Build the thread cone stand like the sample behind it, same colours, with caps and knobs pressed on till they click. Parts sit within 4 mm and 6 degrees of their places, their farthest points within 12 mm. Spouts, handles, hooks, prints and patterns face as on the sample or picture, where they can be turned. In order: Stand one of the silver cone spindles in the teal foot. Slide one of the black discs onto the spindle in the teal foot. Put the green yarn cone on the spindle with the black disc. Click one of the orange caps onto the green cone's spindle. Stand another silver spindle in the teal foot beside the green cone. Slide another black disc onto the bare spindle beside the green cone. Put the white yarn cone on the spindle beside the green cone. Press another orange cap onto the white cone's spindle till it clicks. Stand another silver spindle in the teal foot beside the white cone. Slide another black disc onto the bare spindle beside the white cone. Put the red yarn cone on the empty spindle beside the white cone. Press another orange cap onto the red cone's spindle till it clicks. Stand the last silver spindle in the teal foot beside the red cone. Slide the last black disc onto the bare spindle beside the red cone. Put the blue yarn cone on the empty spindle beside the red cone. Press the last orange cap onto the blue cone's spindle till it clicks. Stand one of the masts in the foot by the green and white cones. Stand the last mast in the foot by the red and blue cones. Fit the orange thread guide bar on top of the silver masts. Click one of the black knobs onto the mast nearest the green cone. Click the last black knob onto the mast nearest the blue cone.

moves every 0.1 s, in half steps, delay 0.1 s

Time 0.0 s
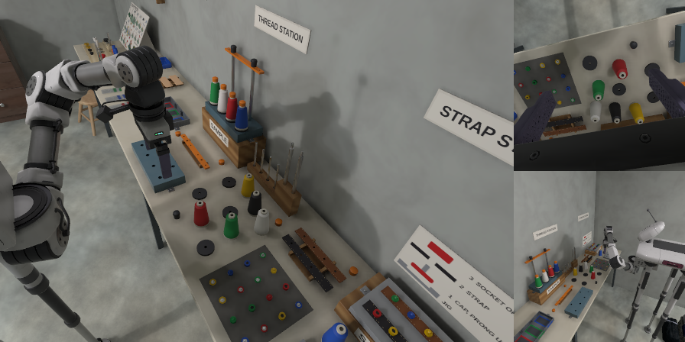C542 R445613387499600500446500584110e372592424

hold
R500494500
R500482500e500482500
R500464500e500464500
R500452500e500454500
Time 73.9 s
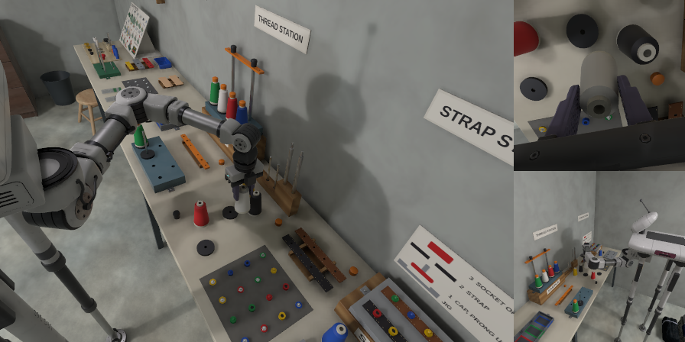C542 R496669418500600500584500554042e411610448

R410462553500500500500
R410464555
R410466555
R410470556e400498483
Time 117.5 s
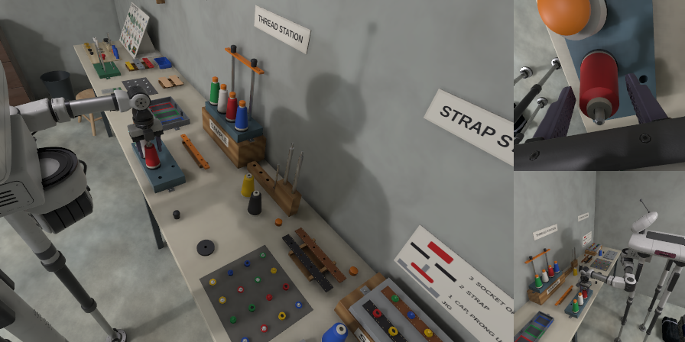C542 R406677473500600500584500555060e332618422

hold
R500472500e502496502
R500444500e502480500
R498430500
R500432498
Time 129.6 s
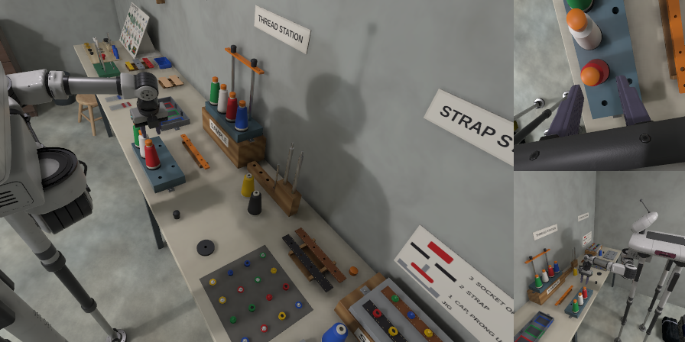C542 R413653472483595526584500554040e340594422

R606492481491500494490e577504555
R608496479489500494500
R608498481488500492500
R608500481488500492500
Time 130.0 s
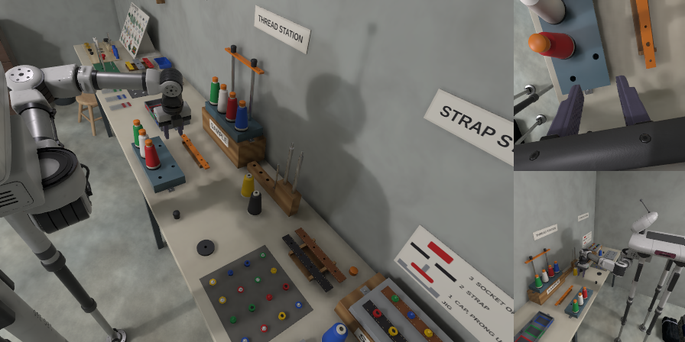C542 R435651468487597520584500554033e356594434

R608500479488500492500
R608502479488500492500
R608502481488500492500
R608504481488500492500
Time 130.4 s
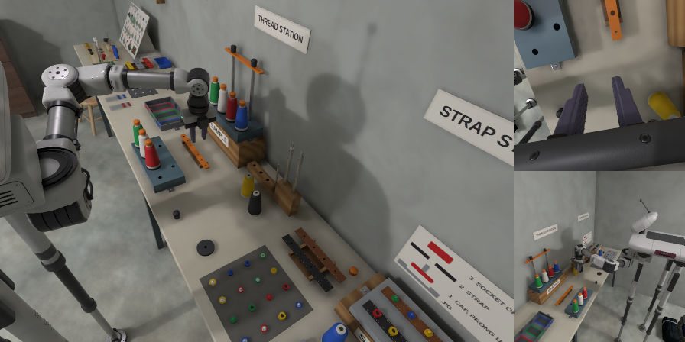C542 R458651464493599511584500555030e374595442

R610504478488500492500
R610506478488500492500
R608506479486500492500
R606508481488500492500
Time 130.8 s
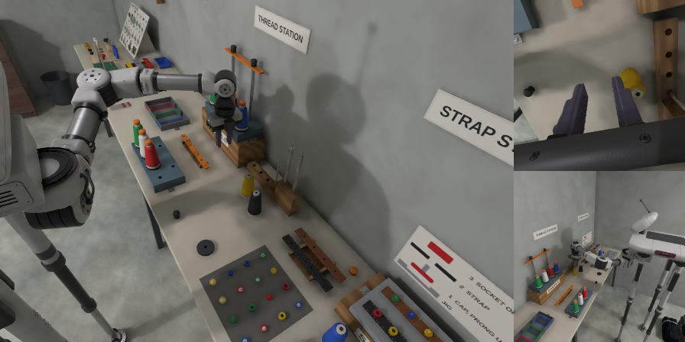C542 R481651460498600502584500555030e394598446

R608508481488500492500
R608510481488500492500
R608514481491500494500
R606520481491500494500
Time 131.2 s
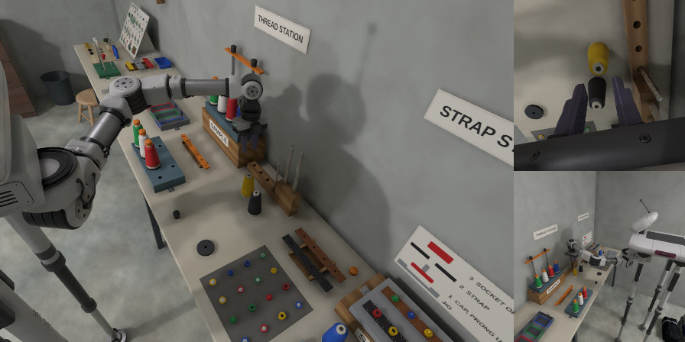C542 R504653456504600493584501555030e414603446

R602524480491500494500
R585532485493500493500
R563542489495500495500
R535554494
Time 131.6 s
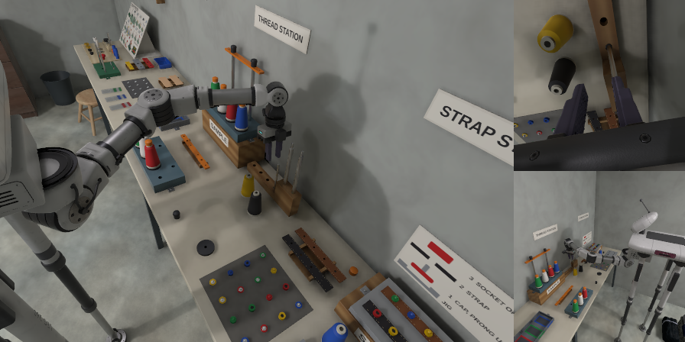C542 R525658453508599486584501554030e433609441

R514562498
R502558500
R498544500
R498524500
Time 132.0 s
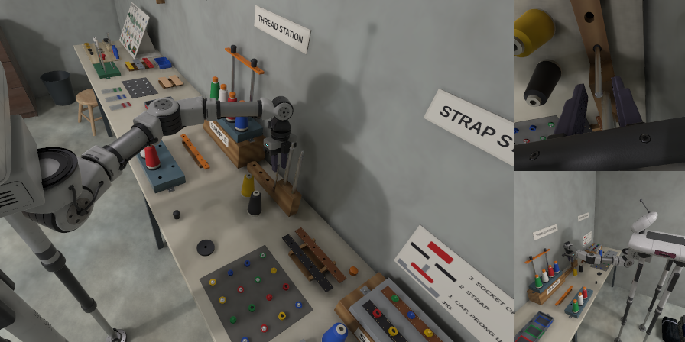C542 R530670452509599485584500555030e437616440

hold
R500500500
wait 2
R500500502
R501500504
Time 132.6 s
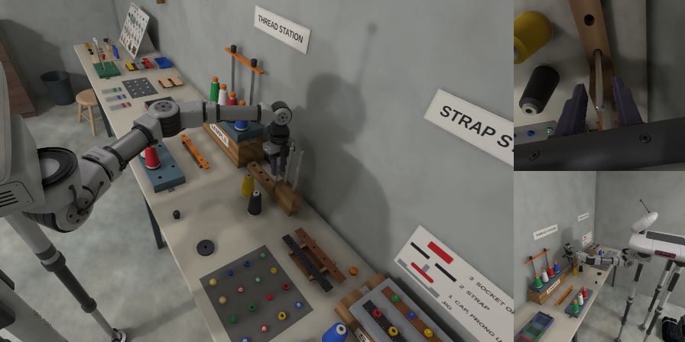C542 R530672452509599486584500555030e437617440

hold
hold
hold
R500500500500500500470
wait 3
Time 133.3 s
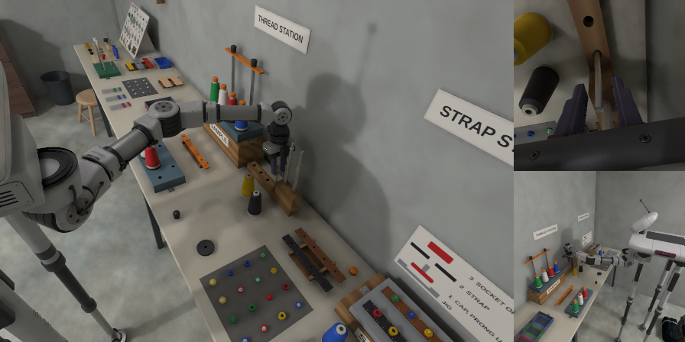C542 R530673453509599486584500555030e437617440

hold
hold
hold
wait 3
R500474500
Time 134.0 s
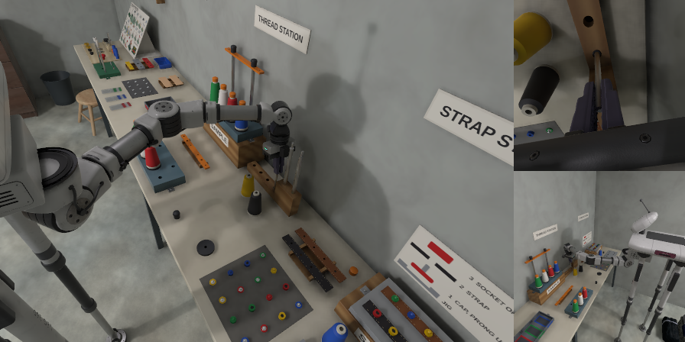C542 R530673453509599486584500555007e437617440

R500448500
R496436503
R487444508e490482502
R463456521
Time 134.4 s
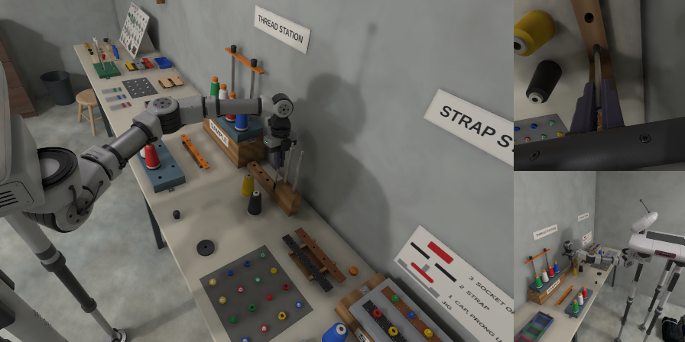C542 R530664453509599486584500554007e437612440

R435468534
R412476540
R401482538
R396490533
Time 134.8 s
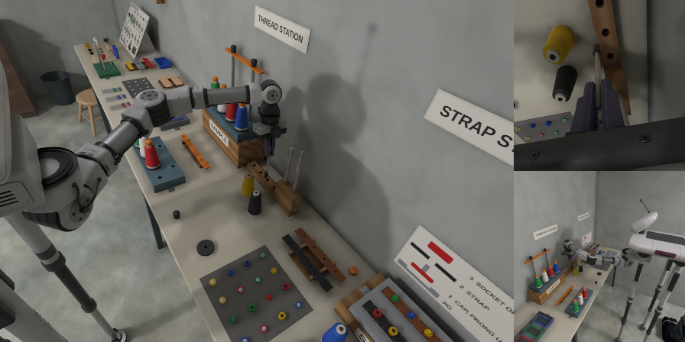C542 R517657459509599486584500555007e426610444

R395494529
R394496523498500500500
R393496517
R391498513
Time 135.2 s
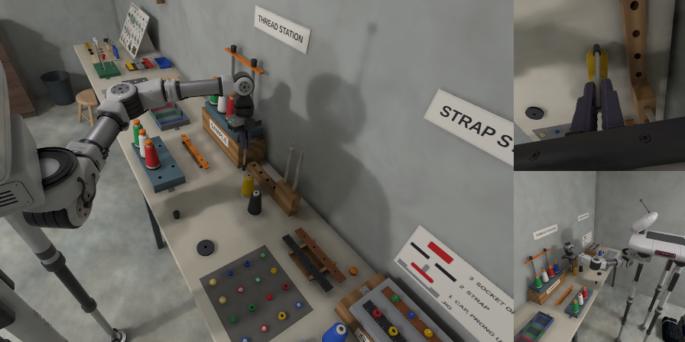C542 R492655465509598485584500555007e398608448

R390498511500500500500
R392500507
R392502501
R392502497
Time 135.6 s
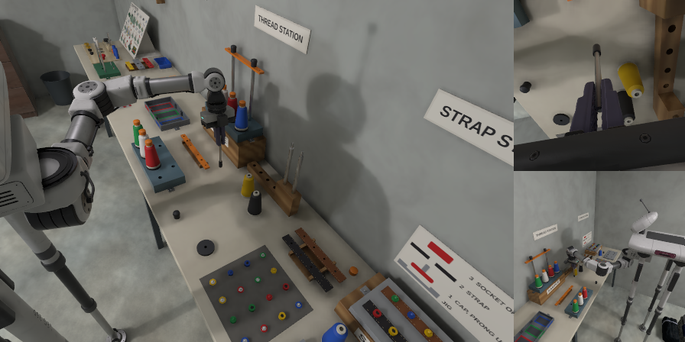C542 R472655466510599486584500555007e382608447

R391502495
R390504489500500500500e402514464
R392504485
R395506480
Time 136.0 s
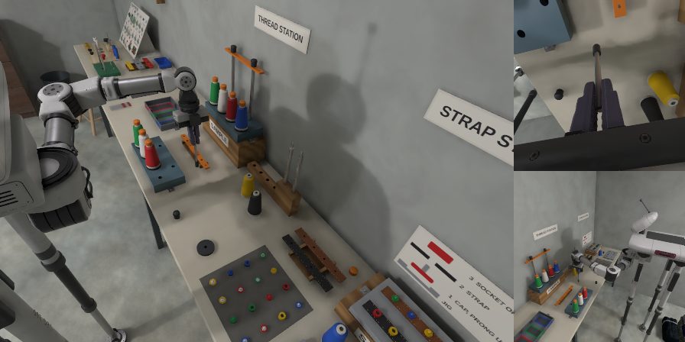C542 R446656464510599486584500555007e355611438

R396508476
R404510472
R416510470
R437514475
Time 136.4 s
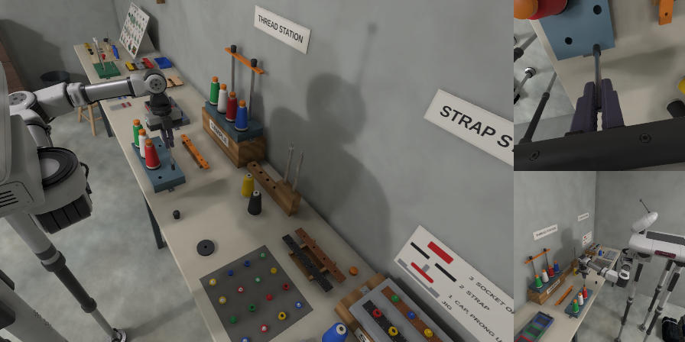C542 R427658459510599486584500555007e341612429

R458514481
R480510489
hold
hold
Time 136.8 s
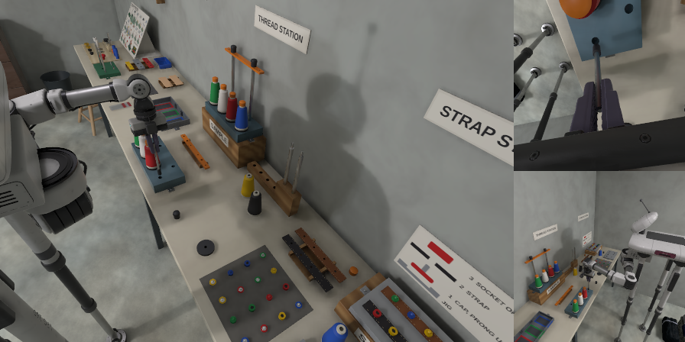C542 R418661455509598485584500555007e333614422

hold
R499506506
R496512511
R495516509
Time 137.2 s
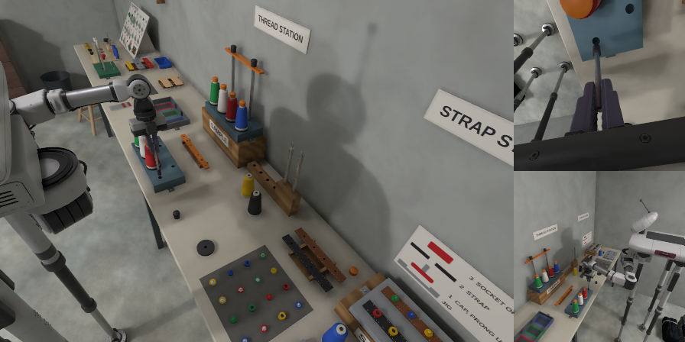C542 R417662456509598485584500555007e333614422

R499514504
R500514500
R500514500
R500508500
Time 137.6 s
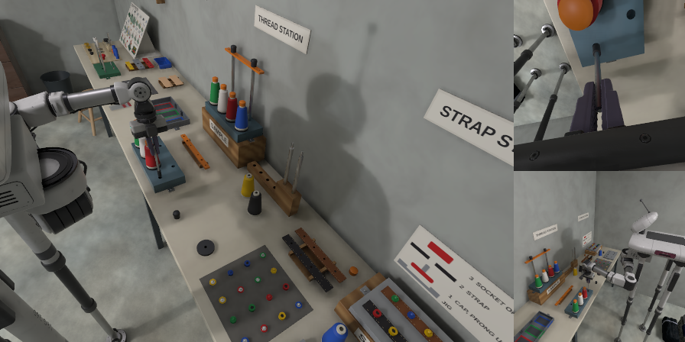C542 R417665457509598485584500555007e333616422

hold
hold
R500516500
R500530500
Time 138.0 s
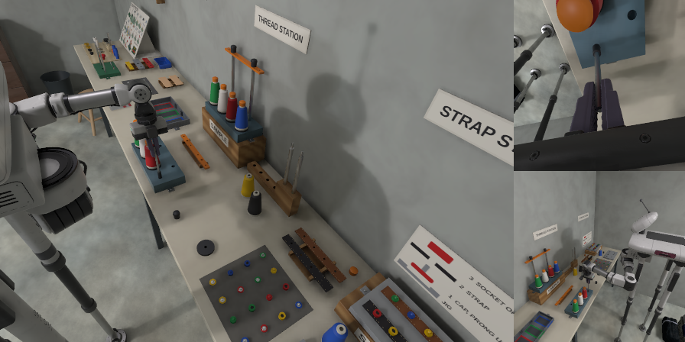C542 R417666457509598485584500555007e333616422

R500538500502500500500e493528497
R500538500
R500530500
hold
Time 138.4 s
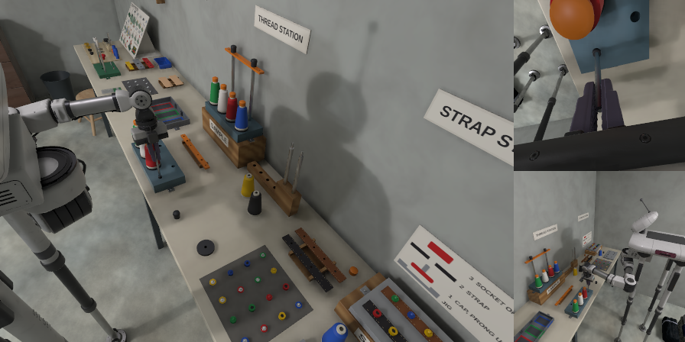C542 R417672456510598485584500555007e332620422

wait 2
R500504502
R500500502500500500519
R500498502
hold
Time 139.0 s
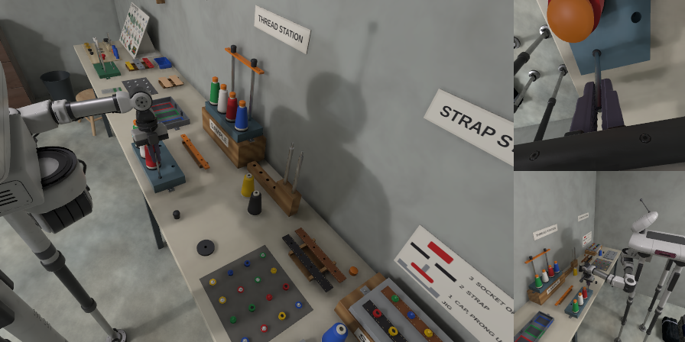C542 R417672456510598485584500555007e333620422

hold
hold
hold
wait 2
R500474500
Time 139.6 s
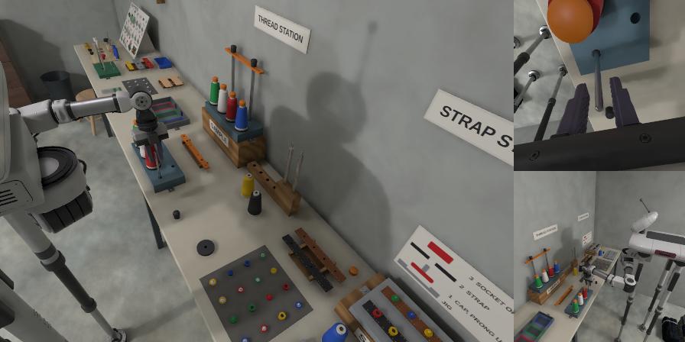C542 R417672457510598486584500555026e332620422

R500446500
R500434498
R505438495502502500500
R522454484504504501500
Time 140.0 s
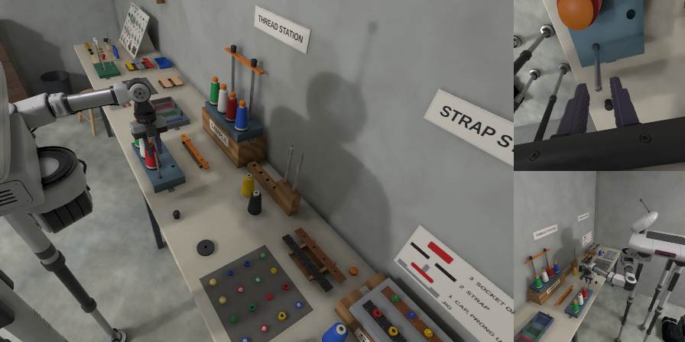C542 R417661456510599486584500555026e333614422

R543472470509508503500
R562492450511510504500
R572506438515512505540
R573518430517514505540
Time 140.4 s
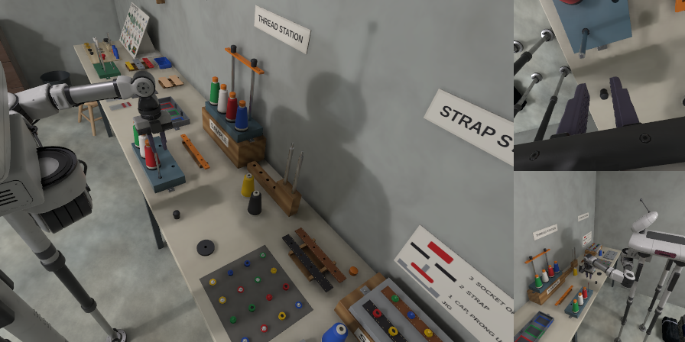C542 R425656450507599491586498550026e337609425

R572524426517516505540
R568530425517516505540e564486541
R566534425519516505532
R562536424519516505500
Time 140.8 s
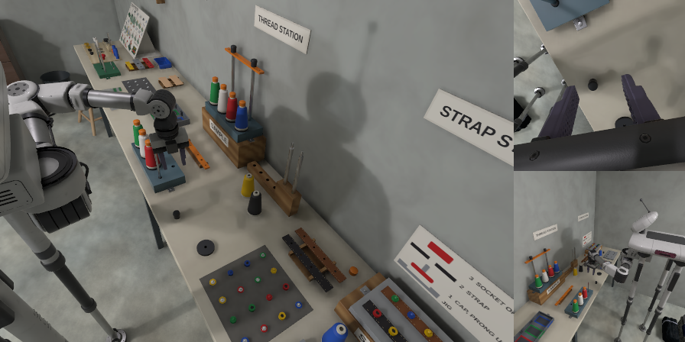C542 R440661435502600503592497540059e349604433

R560538424519518505500
R557542423519518505500
R553546422519518505500
R549550422519516505500
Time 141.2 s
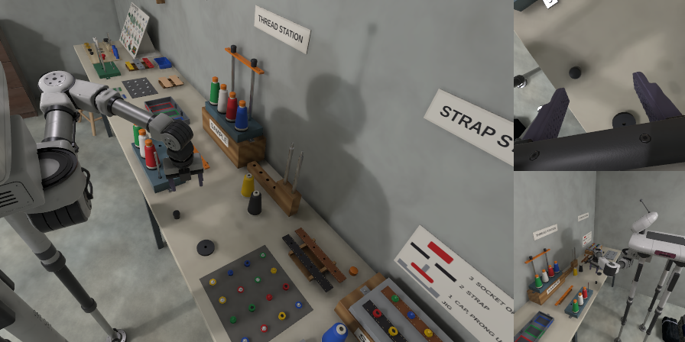C542 R455671418499598520596496526076e378598444

R547552421517516505500
R543556421517516505500e663516506
R539558424517516505500
R534562427515514505500
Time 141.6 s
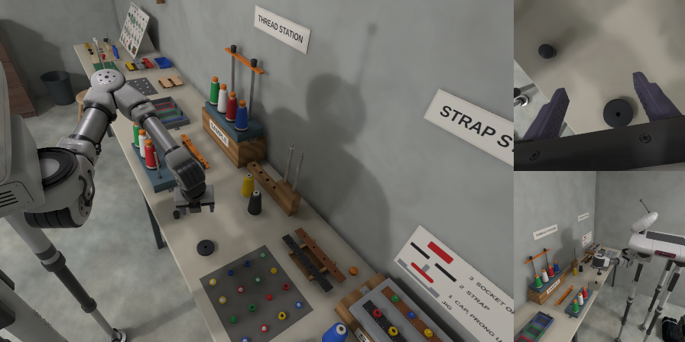C542 R464682402498594533599497515076e412601445

R529562432513512506500
R521556448511510504500
R512546463506508501500
R505526481502504500500
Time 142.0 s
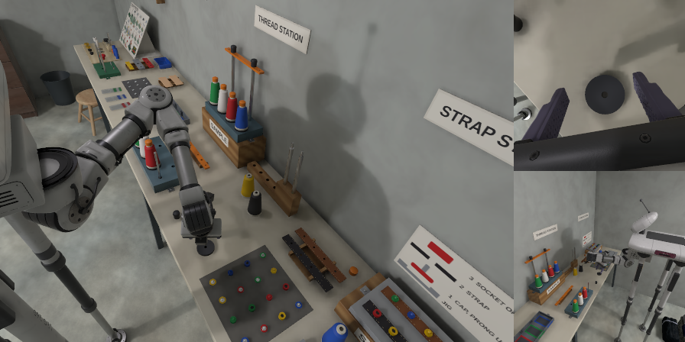C542 R470693390497591542600500507076e434607440

R501510494
R500502500500500500500
hold
hold
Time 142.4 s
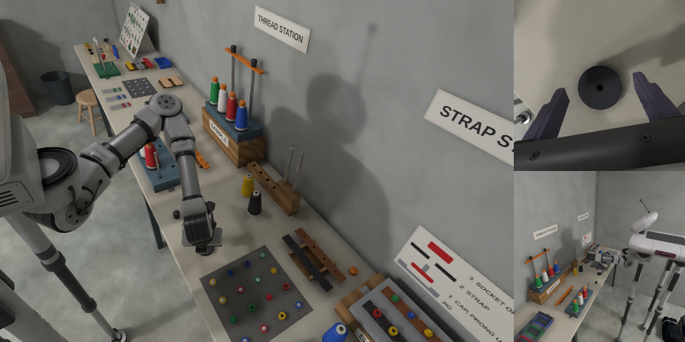C542 R470697388498590543600500505076e438610439

R499510504
R495522509
R495526507
R498522502
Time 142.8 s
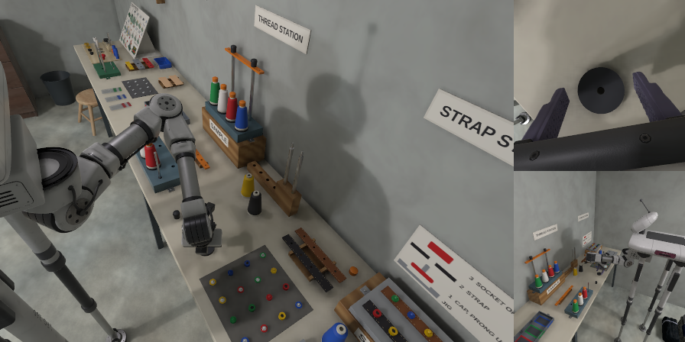C542 R470700389498590543600500505076e438611439

R500512500
hold
R500500500
hold
R500500500500500500465
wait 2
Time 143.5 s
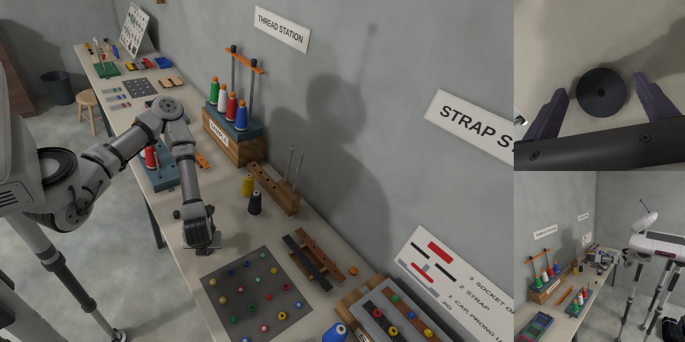C542 R470702389498590543600500505076e438612439

hold
hold
hold
hold
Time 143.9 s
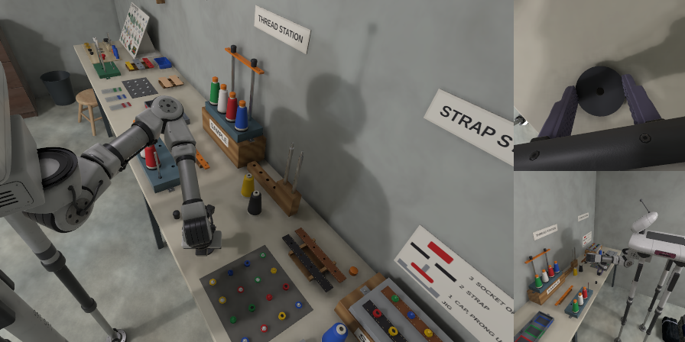C542 R470702389498590543600500505052e438612439

hold
R501476504500498500490
R498450511500496500500
R489430530500492500500
R482422550500488500500
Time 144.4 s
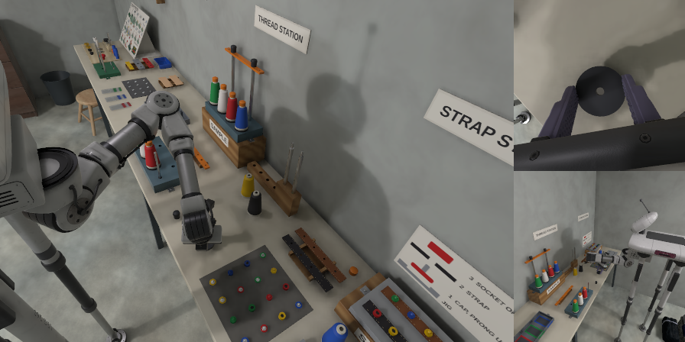C542 R469693392497590543600500508052e432606441

R475422565500484500500
R468428573500484502500
R463434576500482502500
R459440578502482500500
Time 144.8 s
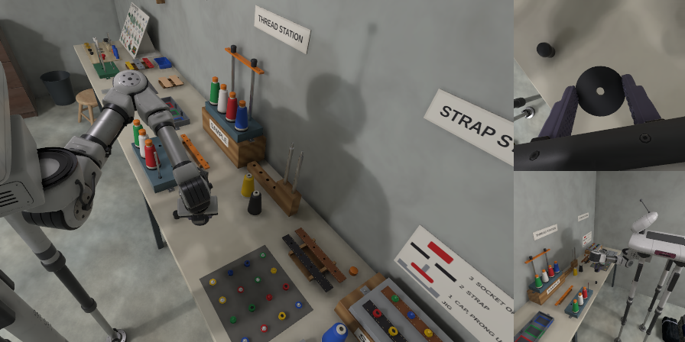C542 R463679404492591542598500518052e416597444

R453444579502480500500e381490503
R449448580502480500500e379516503
R445454579500480500500e383510492
R441456580502480502500e389494481
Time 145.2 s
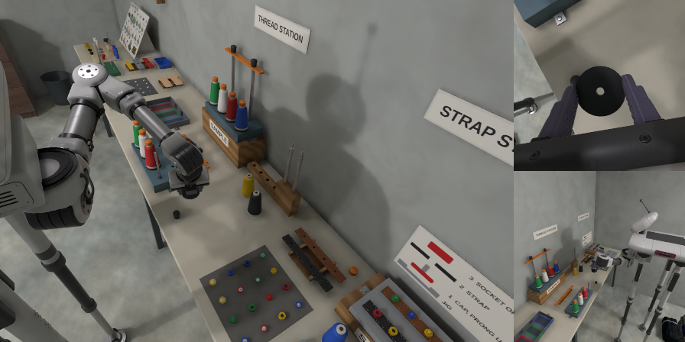C542 R451667422486591540594500533052e384594444

R437458578502482502500
R434462575500482502500
R430468573500482500500
R427472572502482500500
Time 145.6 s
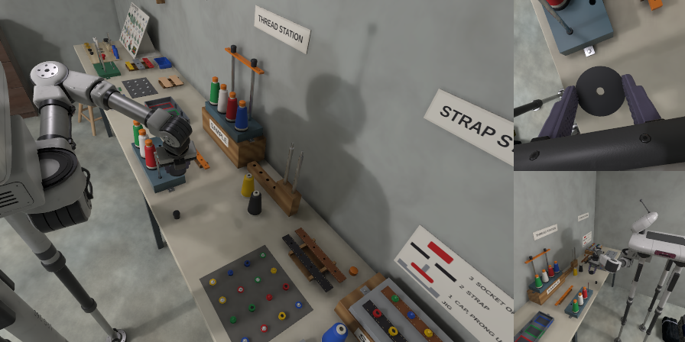C542 R439659436481591538590500544052e367592438

R428478564502486500500
R434484552500488502500
R450496537500492502500
R466504524500494500500
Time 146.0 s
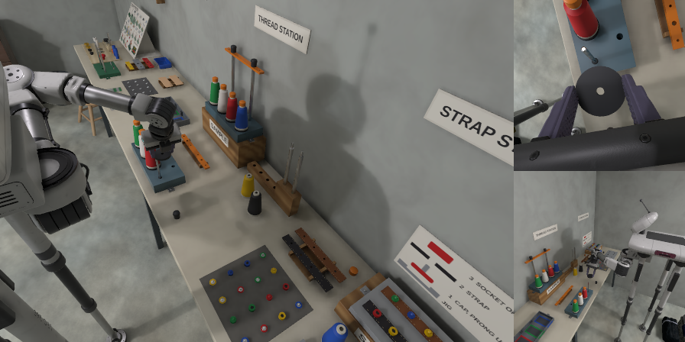C542 R424655449477590536585500553052e348593428

R482506511
hold
hold
hold
R485504521
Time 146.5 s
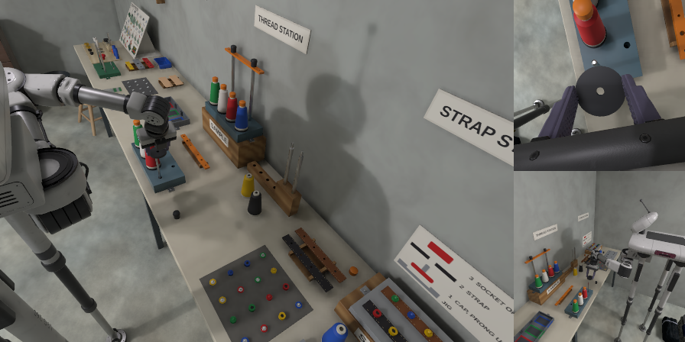C542 R421656450477591536584500554052e345593427

R470508540
R470516538
R480522526
R492524514
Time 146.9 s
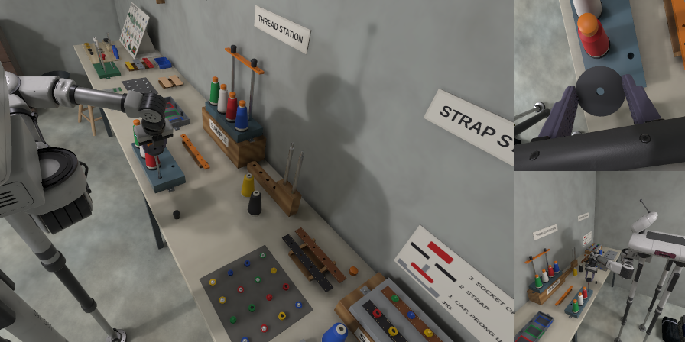C542 R416658457477591535584500554052e341596424

R497526505
R500538500
R502556500
R502572498
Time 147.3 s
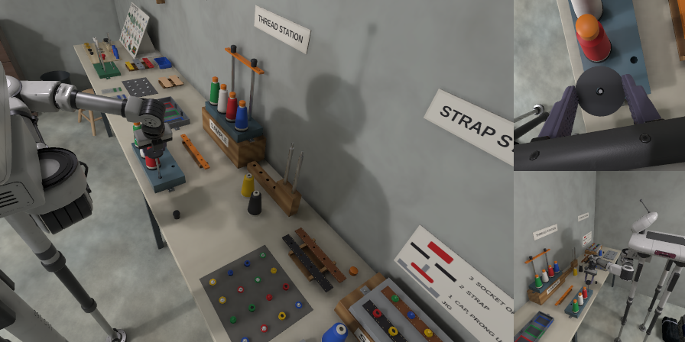C542 R415665458477591536584500554052e341600426

R502584498
R502586498
R502582500
R502566500
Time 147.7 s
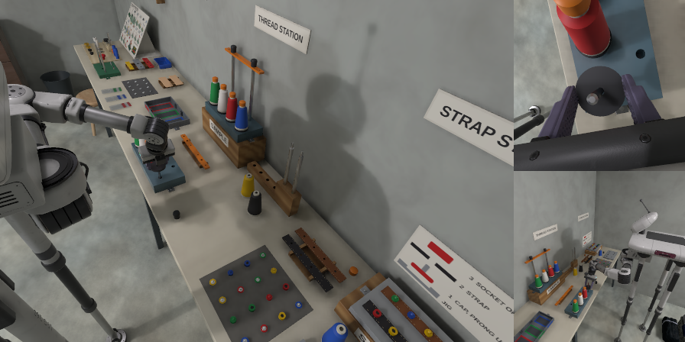C542 R416681458477590536584500554052e342607429

R500548498
R500524498
hold
hold
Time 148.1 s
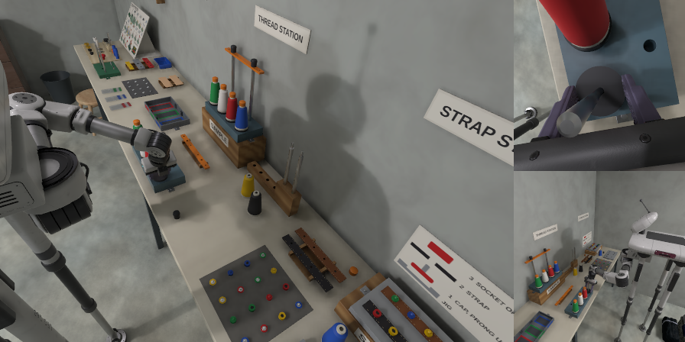C542 R415691458477590536584500554052e344612431

R502500500500500500518
hold
hold
hold
hold
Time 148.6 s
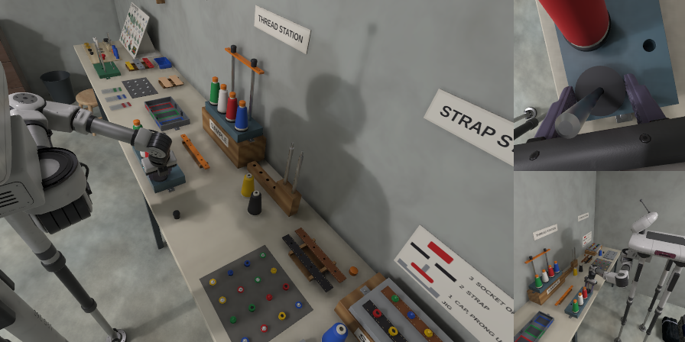C542 R416691458477590536584500554070e344612431

hold
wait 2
R498470500
R498438500
R498410500
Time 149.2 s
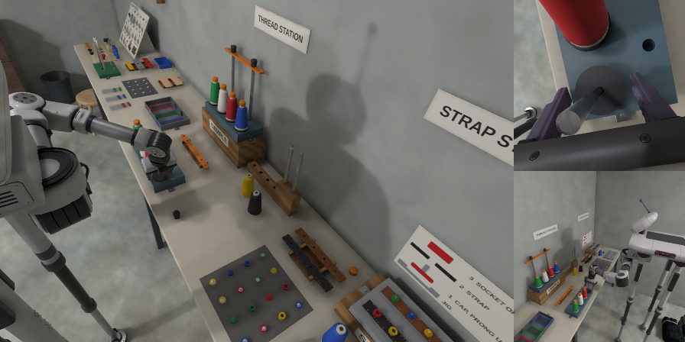C542 R416687458477590536584500554070e343609430

R498400502
R498408502
R502424500
R519444491
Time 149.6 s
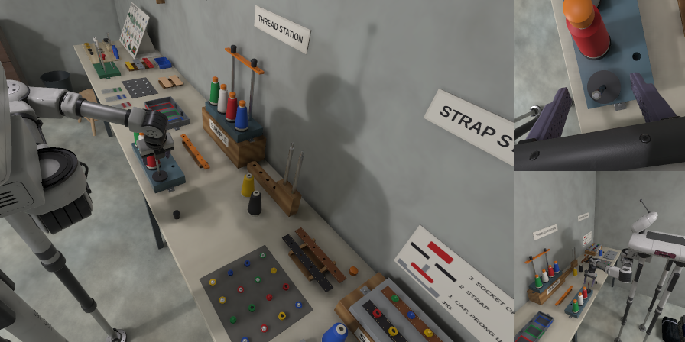C542 R416668458477590536584500554070e341599426

R543462480498500500500
R569476463496500499500
R589484450495500497500e580494551
R597492440495500497500
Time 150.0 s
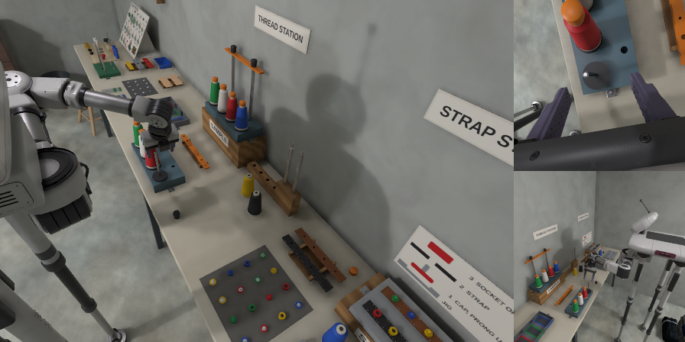C542 R426660452478591534584500554070e353596433

R598496436493500497500
R596498434493500497500
R596500432493500495500
R593502431493500495500
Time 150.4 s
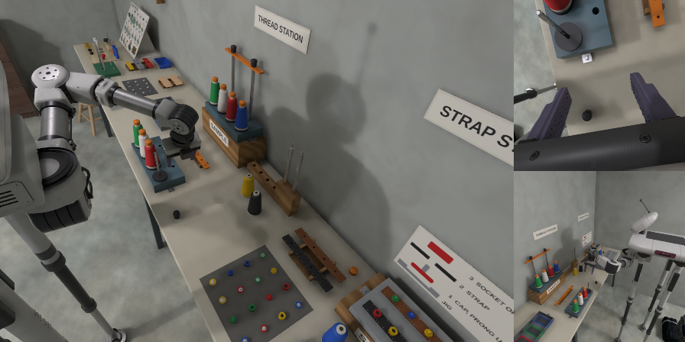C542 R445659441479593531584500554070e369595440

R591504429493500495496
R591504427493500495500
R590504425493500495500e611508507
R588504425493500495500e608512501
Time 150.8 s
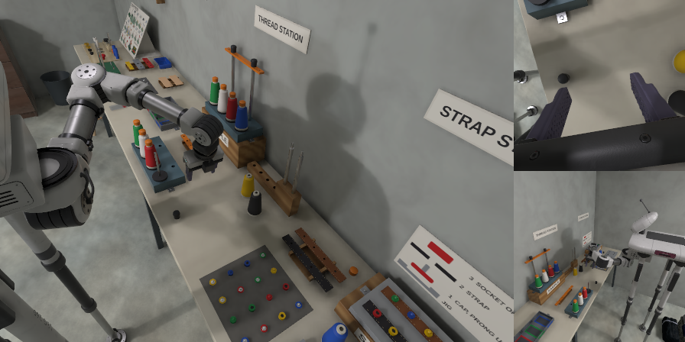C542 R467660424483595527584500555070e398595445

R588506423493500495500e605514496
R588508423493500495500
R586508422491500495500
R586506422491500495500
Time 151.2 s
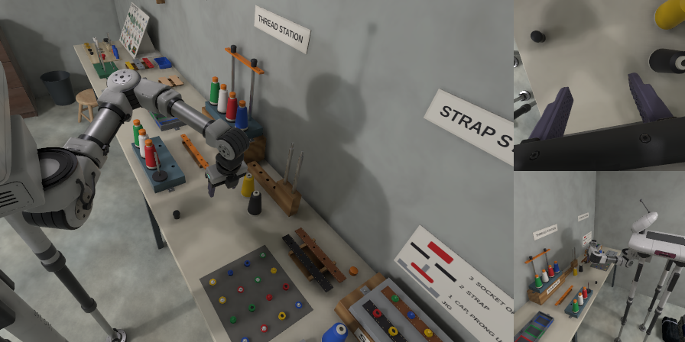C542 R486661408485596522584500555066e421597442

R583506420493500495500
R583508418493500495500
R581510417493500495500
R581510417493500495500e587522454
